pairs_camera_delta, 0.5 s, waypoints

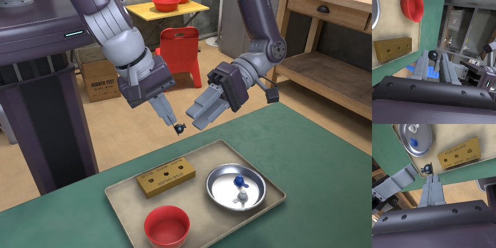R -36 -15 615, 40 67 63, -87 48 4, 0. L 23 -13 610, -71 68 -20, -38 -61 -69, 26. Camera 531, 0 -81 -59

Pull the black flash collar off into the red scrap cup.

R: position x=+0 y=+0 z=+0 grip=-1 | L: position x=-16 y=+12 z=-4
